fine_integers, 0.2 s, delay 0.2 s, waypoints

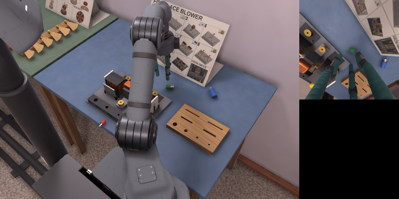R 552 316 105, 2 -7 -100, 100 6 2, 47. Base. Camera -145 -198 940, 49 43 -76, 63 -78 -3
55215,31609,10492,21116,22379,-545,4666,0,0,0

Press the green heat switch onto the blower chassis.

58455,31756,7423,20848,22651,-292,4668,6,62,1
